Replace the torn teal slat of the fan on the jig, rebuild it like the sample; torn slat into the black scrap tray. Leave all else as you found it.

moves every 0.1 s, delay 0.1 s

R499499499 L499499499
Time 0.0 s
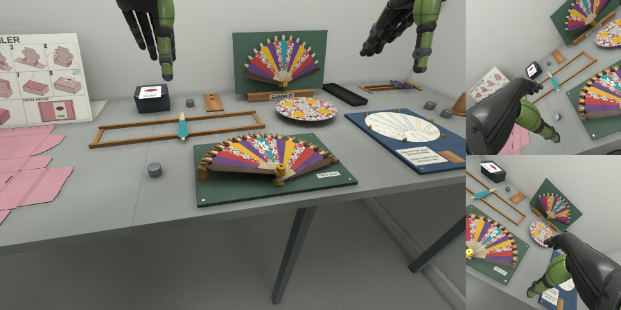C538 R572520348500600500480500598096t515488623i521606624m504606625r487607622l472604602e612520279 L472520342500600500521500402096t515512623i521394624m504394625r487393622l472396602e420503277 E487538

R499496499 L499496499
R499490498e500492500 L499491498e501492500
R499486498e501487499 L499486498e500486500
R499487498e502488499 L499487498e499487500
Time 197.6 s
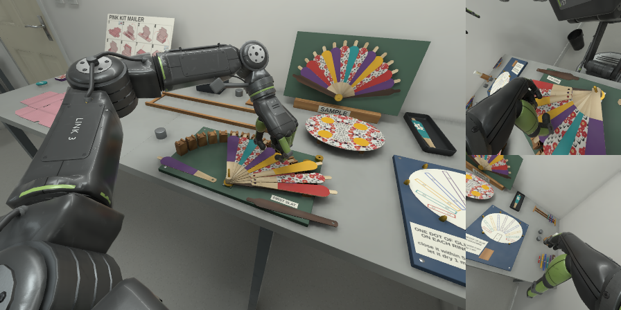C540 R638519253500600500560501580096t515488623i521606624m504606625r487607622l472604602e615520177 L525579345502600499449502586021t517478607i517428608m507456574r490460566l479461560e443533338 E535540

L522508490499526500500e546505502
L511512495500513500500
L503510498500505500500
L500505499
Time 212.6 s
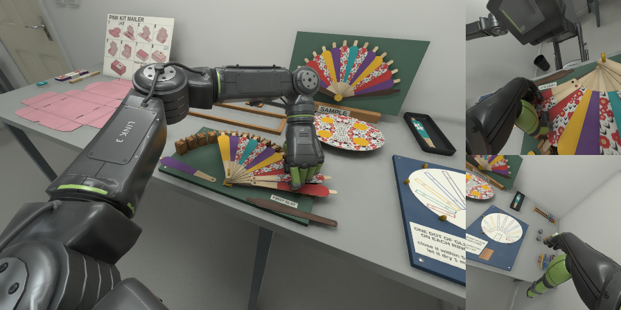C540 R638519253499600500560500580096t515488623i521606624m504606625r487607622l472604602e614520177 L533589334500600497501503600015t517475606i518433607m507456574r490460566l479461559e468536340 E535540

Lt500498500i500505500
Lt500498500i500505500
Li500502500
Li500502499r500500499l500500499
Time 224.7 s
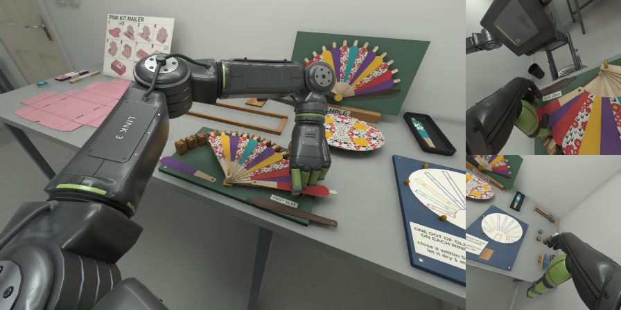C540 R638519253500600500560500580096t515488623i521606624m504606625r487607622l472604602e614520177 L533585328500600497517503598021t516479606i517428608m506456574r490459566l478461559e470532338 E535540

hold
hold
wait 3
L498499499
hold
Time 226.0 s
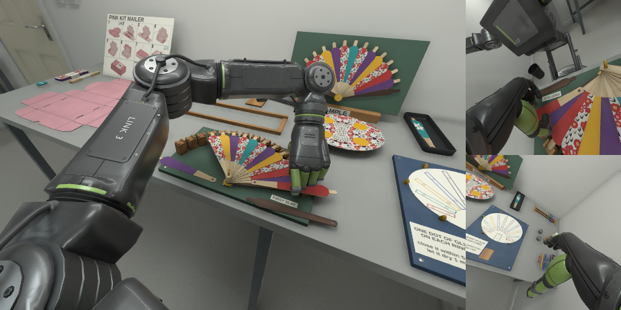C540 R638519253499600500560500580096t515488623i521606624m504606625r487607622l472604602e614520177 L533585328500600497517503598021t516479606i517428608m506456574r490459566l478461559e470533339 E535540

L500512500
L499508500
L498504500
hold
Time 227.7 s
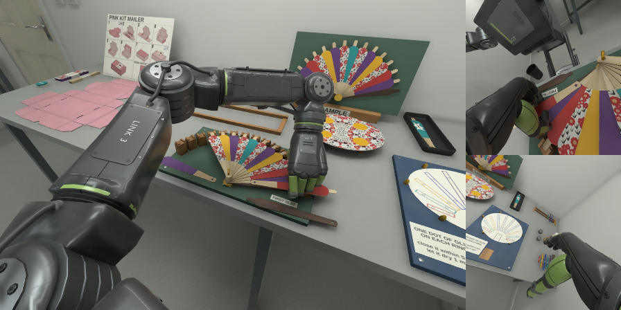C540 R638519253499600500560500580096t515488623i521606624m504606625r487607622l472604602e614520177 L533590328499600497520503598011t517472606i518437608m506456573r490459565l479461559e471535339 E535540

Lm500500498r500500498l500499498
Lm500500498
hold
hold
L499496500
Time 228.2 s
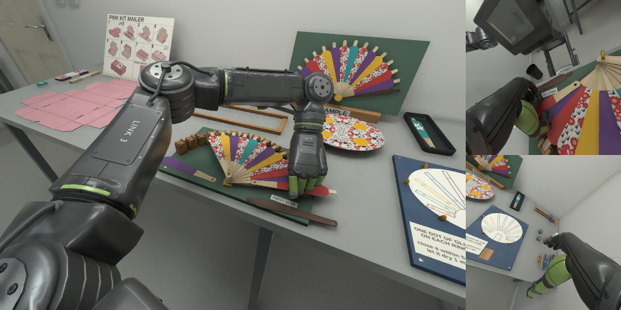C540 R638519253499600500560500580096t515488623i521606624m504606625r487607622l472604602e614520177 L533590328499600497520503598010t517472606i518437607m506456569r490459562l479460556e471535339 E535540

L499492500
L499487499e501491498
L498485499
L498484500
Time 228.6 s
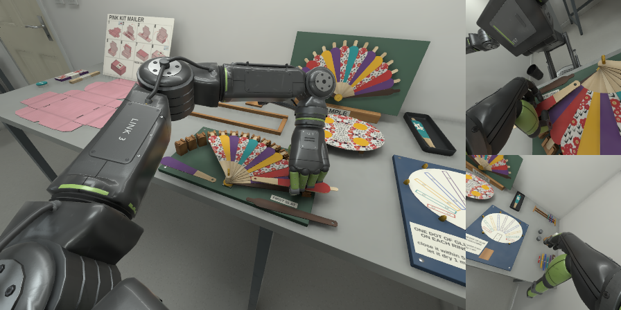C540 R638520253499600500560500580096t515488623i521606624m504606625r487607622l472604602e614520177 L533585328500600497520503598010t517472606i518437607m506457569r490459562l479460556e471533338 E535540

L499485500
L499490500
hold
hold
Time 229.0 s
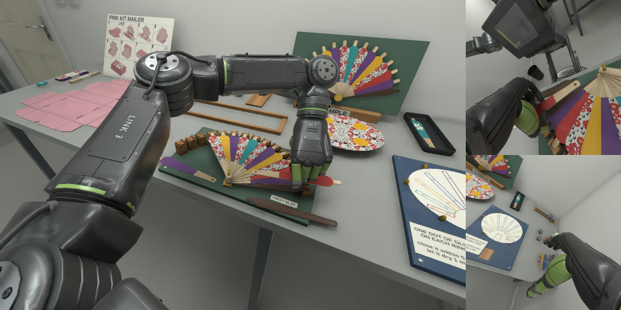C540 R638520253499600500560500580096t515488623i521606624m504606625r487607622l472604602e614520177 L533581328499600497520503598010t517472606i518437607m506457569r490459562l479460556e471531338 E535540

hold
L493493503501492500500
L486487507502482501500
L478484510502472501500e459489500
L473486513503465500500e448489497
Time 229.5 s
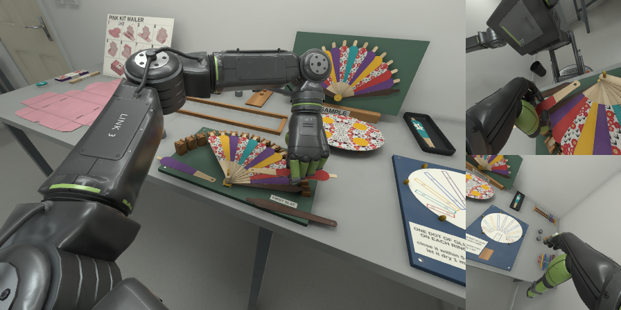C540 R638520253499600500560501580096t515488623i521606624m504606625r487607622l472604602e614520177 L529578330499600499502501600010t517472606i518437607m506457569r490459562l479460556e460529338 E535540

L470490515503461500500e441494494
L469495516503458500500e439499490
L469497516504457499500e438502485
L469499516504458499500e442506482
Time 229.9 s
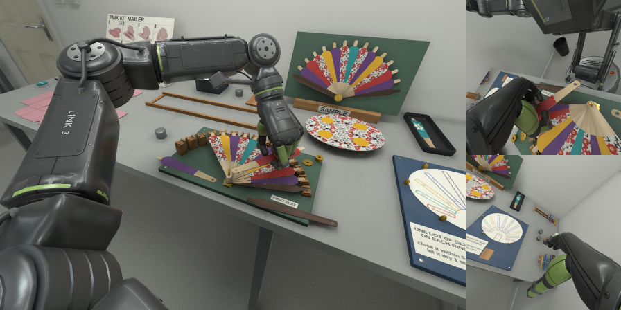C540 R638519253499600500560500580096t515488623i521606624m504606625r487607622l472604602e615520177 L519575336499600502451497587010t517472606i518437607m506457569r490459562l479460556e440527336 E535540

L469499516504458498500e446510479
L469499516504457498500e450514477
L469499515504457498500e455518476
L470499515504458497500e460522476
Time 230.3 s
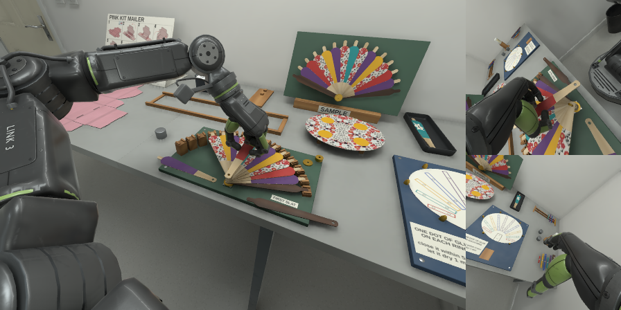C540 R638519253499600500560500580096t515488623i521606624m504606625r487607622l472604602e615520177 L504575345498600508405495532010t517472606i518437607m506457569r490459562l479460556e411533325 E535540

L471500515504459496500e467525478
L473500514504462497500
L478499511503469497500
L484499509502477498500
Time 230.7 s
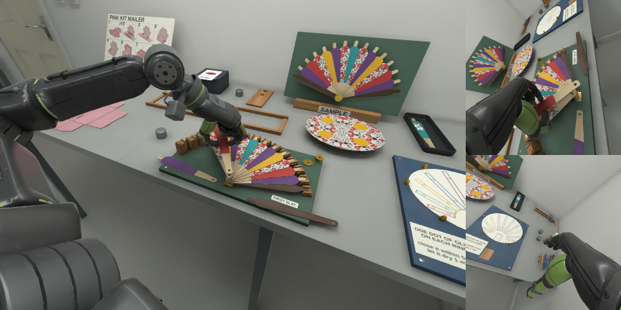C540 R638519253500600500560500580096t515488623i521606624m504606625r487607622l472604602e615520177 L493575351498599512402500479010t517472606i518437607m506457569r490459562l479460556e401542318 E535540

L491499505502487499500
L497499502501495500500
hold
L500500500
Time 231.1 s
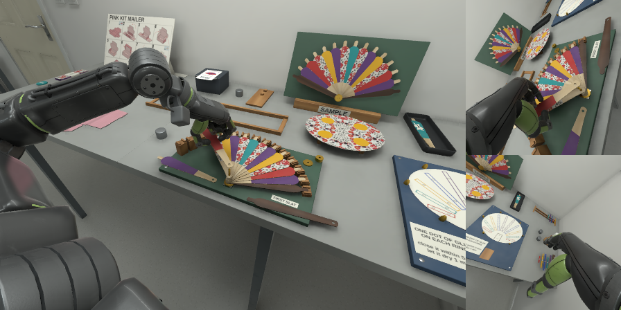C540 R638519253500600500560500580096t515488623i521606624m504606625r487607622l472604602e615520177 L489575354497599514409504458010t517472606i518437607m506457569r490459562l479460556e398546316 E535540

hold
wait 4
L501499500
hold
hold
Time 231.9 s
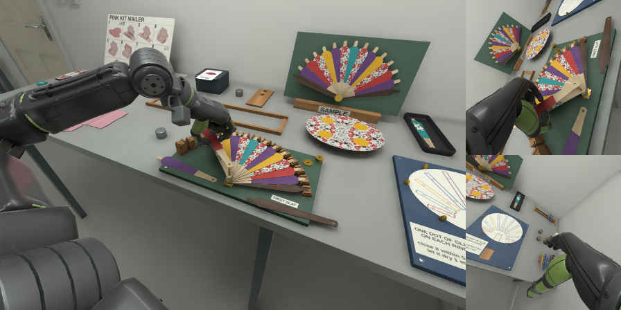C540 R638519253500600500560500580096t515488623i521606624m504606625r487607622l472604602e615520177 L489575354497599514409503458010t517472606i518437607m506457569r490459562l479460556e398546316 E535540

hold
L499504499
L499508499
L500508500
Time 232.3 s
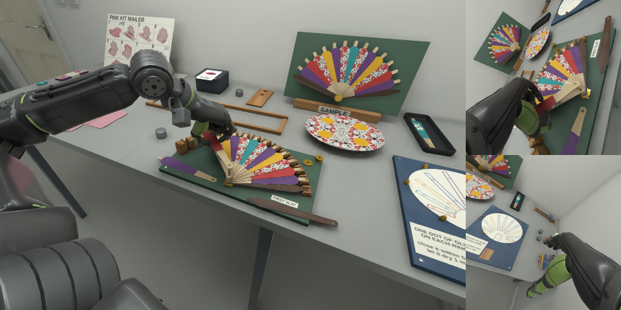C540 R638519253500600500560500580096t515488623i521606624m504606625r487607622l472604602e615520177 L489577354497599513409503458010t517472606i518437607m506457569r490459562l479460556e398546316 E535540

L502506501
L501505501
L499504501
L499504499
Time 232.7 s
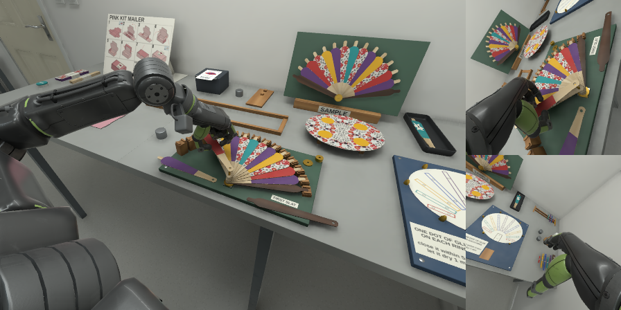C540 R638519253500600500560500580096t515488623i521606624m504606625r487607622l472604602e615520177 L489579354497599514409503458010t517472606i518437607m506457569r490459562l479460556e398547316 E535540

L501504497
L500503499
L499503501
L499503501
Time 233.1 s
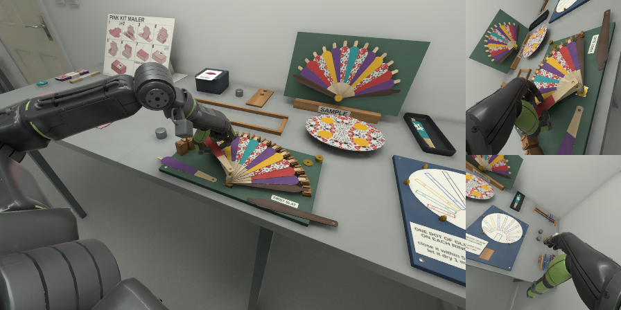C540 R638519253500600500560500580096t515488623i521606624m504606625r487607622l472604602e615520177 L489581354497599514409503458010t517472606i518437607m506457569r490459562l479460556e397548315 E535540

L500502500
hold
hold
hold
L500501499503498502500
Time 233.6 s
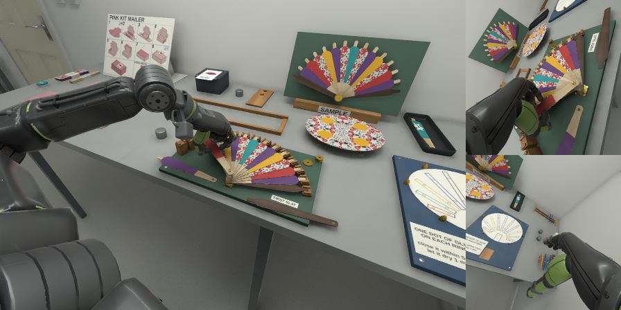C540 R638519253500600500560500580096t515488623i521606624m504606625r487607622l472604602e615520177 L489582354497599514409503458010t517472606i518437607m506457569r490459562l479460556e397548315 E535540

L500502499505497503500
L501502500503500501500
L502501501500502500500
L499501500499500499500
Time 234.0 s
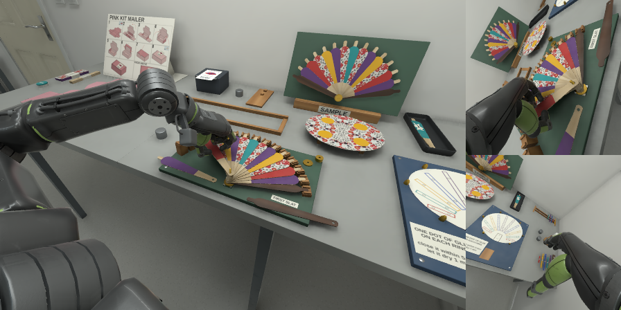C540 R638519253500600500560500580096t515488623i521606624m504606625r487607622l472604602e615520177 L489583354495598518410503457010t517472606i518437607m506457569r490459562l479460556e398548316 E535540

L497501499498497499500
L499500500498499499500
L502500501499503499500
L501501500499501499500
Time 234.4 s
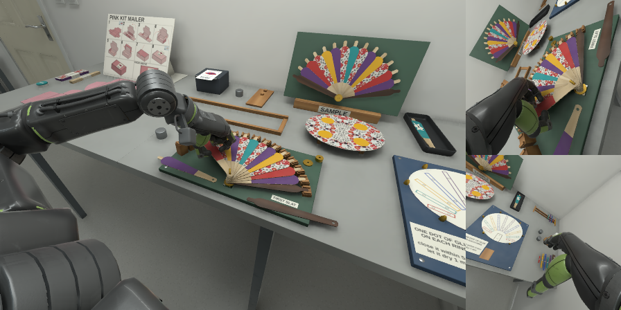C540 R638519253500600500560500580096t515488623i521606624m504606625r487607622l472604602e615520177 L489583354496599515410503456010t517472606i518437607m506457569r490459562l479460556e398548315 E535540

L499502499499497500500
L499502499501498501500
L500502500503501501500i500501500
L501501500502501501500
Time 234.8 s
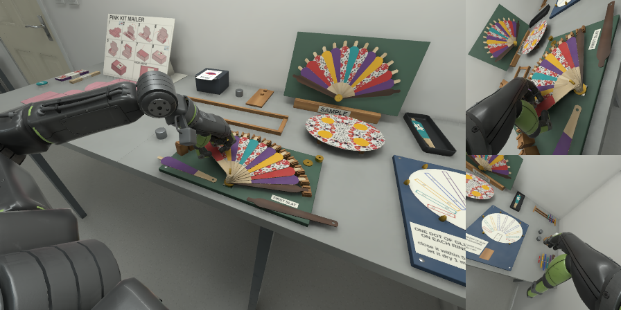C540 R638519253500600500560500580096t515488623i521606624m504606625r487607622l472604602e615520177 L489584354496599516410503456010t517472606i518437607m506457569r490459562l479460556e397548315 E535540

Lt500501500i500499500
Lt500504500i500497500
Lt499506501i499494500
Lt499507500i499493500m500500502r500500502l500500501
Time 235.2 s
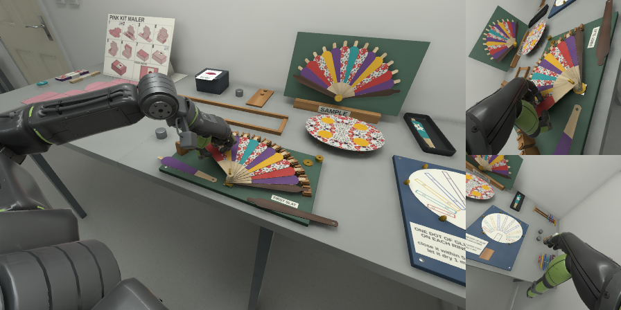C540 R638519253500600500560500580096t515488623i521606624m504606625r487607622l472604602e615520177 L489585354495598517410503456014t517474606i518435607m506457569r490459562l479460556e398548315 E535540

Lt500503500i499494500m500500504l500500502
Ll500501503
Lm500500503r500500502
hold
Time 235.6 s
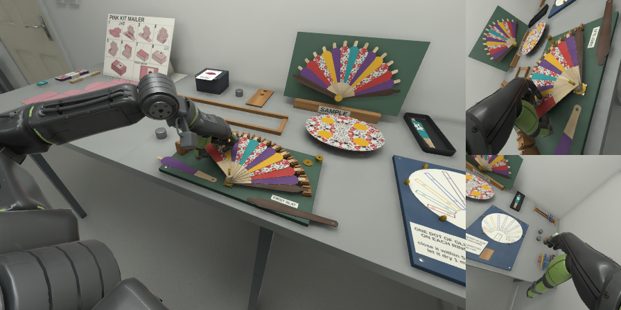C540 R638519253500600500560500580096t515488623i521606624m504606625r487607622l472604602e615520177 L489585354495598517410503456021t517479606i517428607m506457573r490459564l478461559e397548315 E535540

hold
L497490499500498500500r500500501
L493482498499494499500
L479484495496482496500
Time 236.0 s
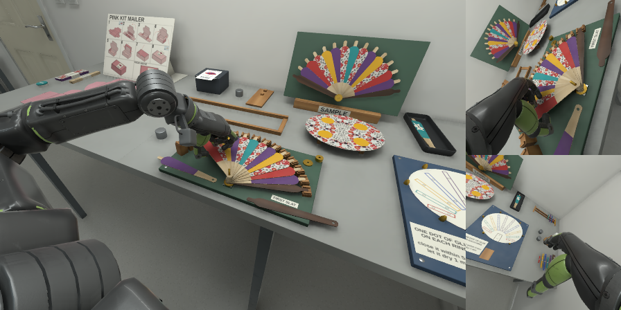C540 R638519253500600500560500580096t515488623i521606624m504606625r487607622l472604602e615520177 L488582354495599516411503454021t517478606i517428607m506457574r490460566l478461559e397548315 E535540

L465491491492470494500
L460502489491465494500
L463511491492467495500
L477517495494479498500
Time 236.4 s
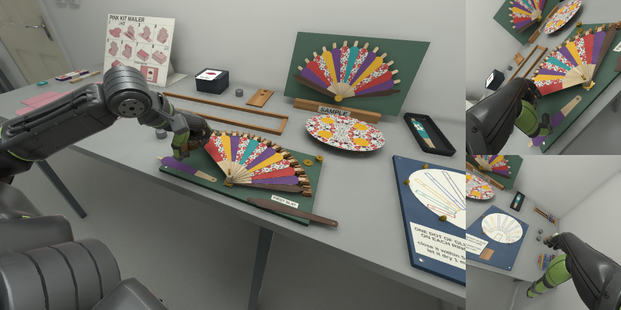C540 R638519253500600500560500580096t515488623i521606624m504606625r487607622l472604602e615520177 L472581349500600503444502417021t517478606i517428607m506457574r490460566l478461559e391560306 E535540

L492519498497492500500e498512493
L499514500e498508496
L501507500
hold
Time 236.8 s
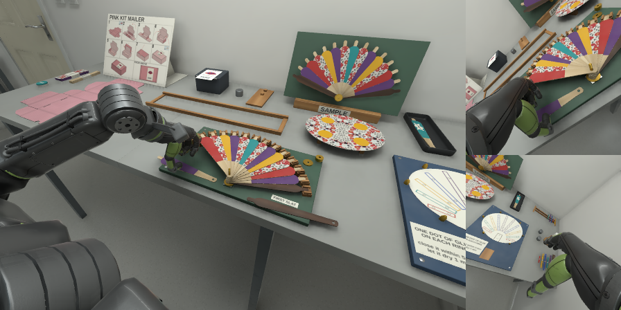C540 R638519253500600500560500580096t515488623i521606624m504606625r487607622l472604602e615520177 L470587349500600500450500413021t517478606i517428607m506457574r490460566l478461559e389563303 E535540

L500500500
L500500500
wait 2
L499506500500499500500
L498512500
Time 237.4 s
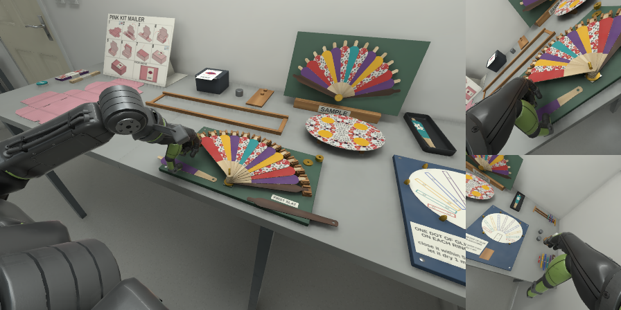C540 R638519253500600500560500580096t515488623i521606624m504606625r487607622l472604602e615520177 L470588349500600500450500413021t517478606i517428607m506457574r490460566l478461559e389563303 E535540

L498512500
L499509500
L500504500
hold
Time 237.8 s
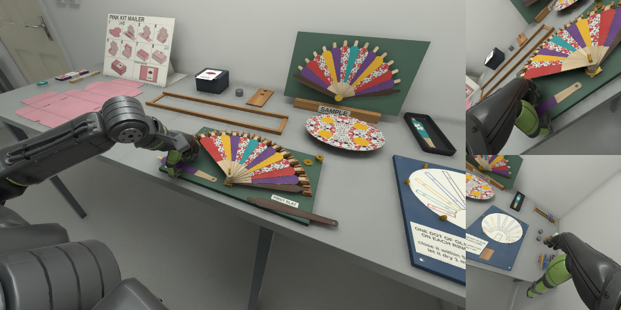C540 R638519253500600500560500580096t515488623i521606624m504606625r487607622l472604602e615520178 L469592349500600500451500413021t517478606i517428607m506457574r490460566l478461559e389565301 E535540

hold
L500500500t500495500i500505500
hold
hold
Li500505500
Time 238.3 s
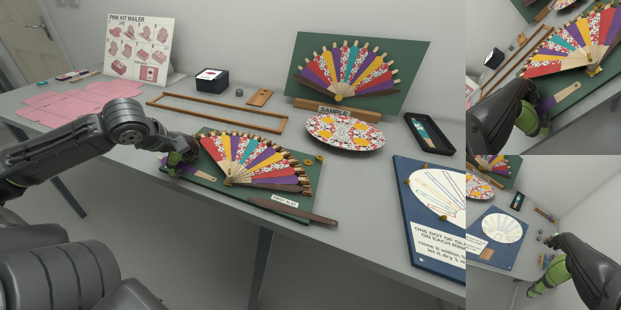C540 R638519253500600500560500580096t515488623i521606624m504606625r487607622l472604602e615520178 L469593349500600500451500413015t517475606i517432607m506457574r490460566l478461559e388565301 E535540

Lt500499500
Lt500503500i501505500
Li501505500
hold
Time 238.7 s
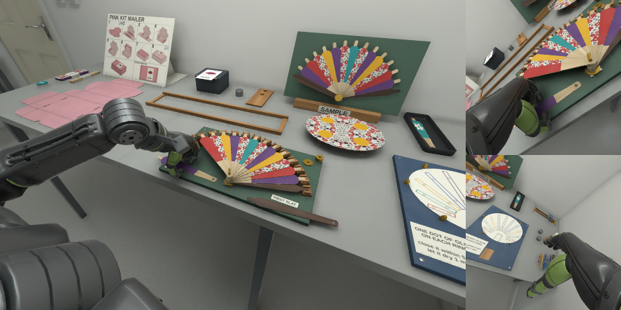C540 R638519253500600500560500580096t515488623i521606624m504606625r487607622l472604602e615520177 L469593349500600500451500413013t517475606i518436607m506457574r490460566l478461559e388565301 E535540

Li500505500
Li500505500
hold
Lt500498500i500501500
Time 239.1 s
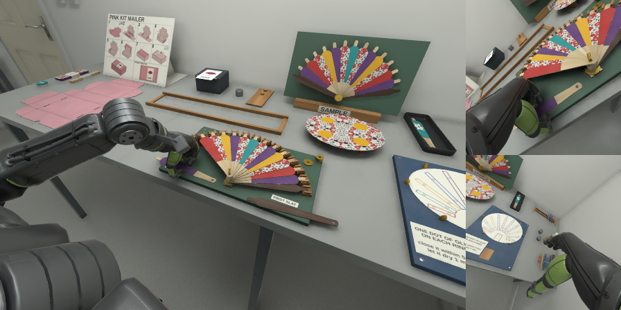C540 R638519253500600500560500580096t515488623i521606624m504606625r487607622l472604602e615520178 L469592349500600500451500413013t517477606i518441608m506457574r490460566l478461559e388565301 E535540

Lt500497499i500501499m500500498r500500498l501500498
Lm500500497r500500497
Ll501500497
Lt500499499m500500497r500500498l500499498
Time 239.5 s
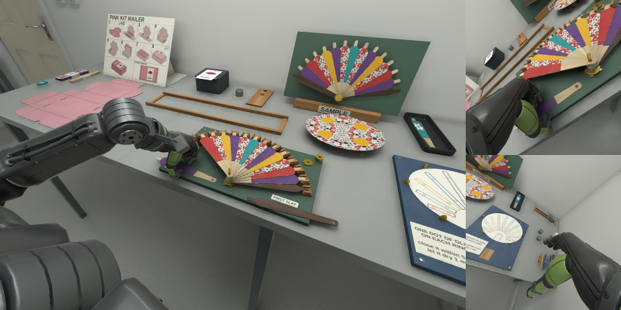C540 R638519253500600500560500580096t515488623i521606624m504606625r487607622l472604602e615520178 L469592349500600500451500413013t517476607i518440608m506457572r490460564l479461558e389565301 E535540

hold
hold
L500496500
L500492500
L500485500
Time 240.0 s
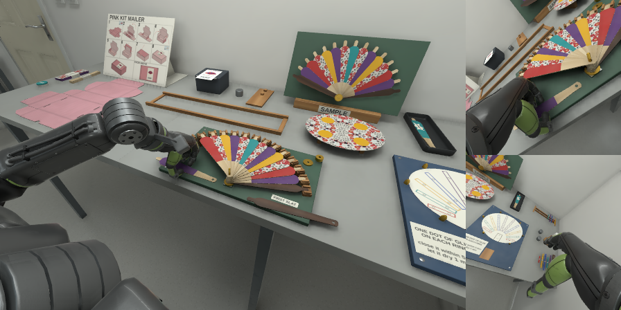C540 R638519253500600500560500580096t515488623i521606624m504606625r487607622l472604602e615520178 L469592349500600500451500413013t517476606i518440608m506457569r490460562l479460556e389564301 E535540

L501479500
L501477500
L500478500
L500486500
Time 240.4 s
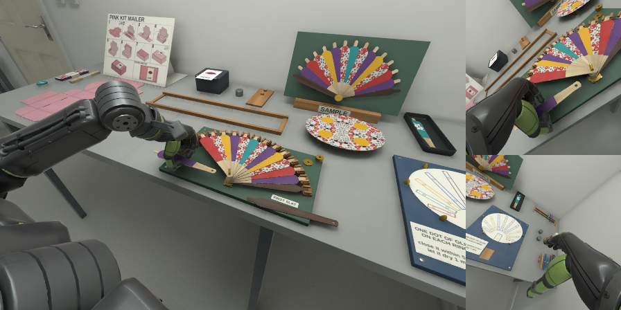C540 R638519253500600500560500580096t515488623i521606624m504606625r487607622l472604602e615520178 L469583349500600500451500413013t517476606i518440608m506457569r490460562l479460556e390561304 E535540

hold
hold
hold
hold
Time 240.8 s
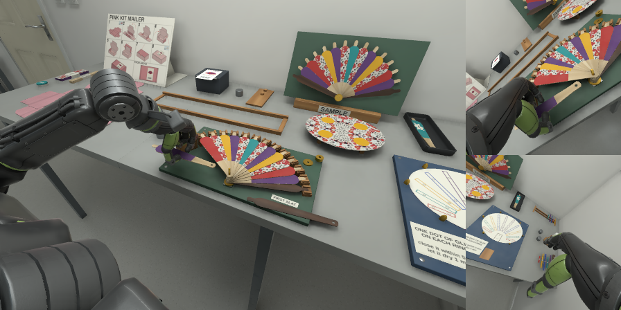C540 R638519253500600500560500580096t515488623i521606624m504606625r487607622l472604602e615520177 L469581349500600500451500413013t517476606i518440608m506457569r490460562l479460556e390561305 E535540

L504490501501503501500
L511482502502508502500
L524483505503517504500
L534489507505525505500
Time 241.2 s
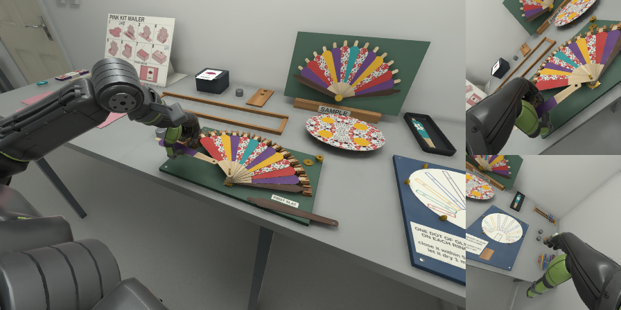C540 R638519253500600500560500580096t515488623i521606624m504606625r487607622l472604602e615520178 L473576349498600502443501418013t517476606i518440608m506457569r490460562l479460556e391558307 E535540

L534495507505524505500
L526499505503519504500
L515501502502512503500
L506500501501505501500
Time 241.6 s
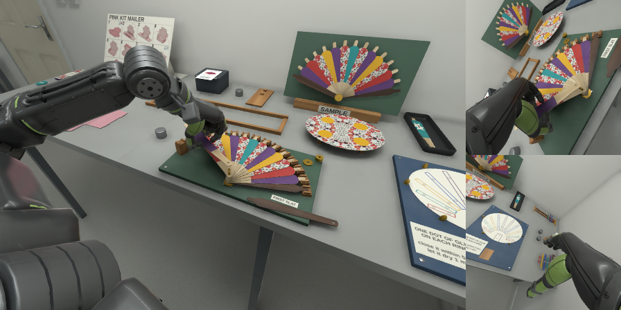C540 R638519253500600500560500580096t515488623i521606624m504606625r487607622l472604602e615520177 L486574352492599510419499441013t517476606i518440608m506457569r490460562l479460556e398546316 E535540

hold
hold
hold
L499503499501501500500
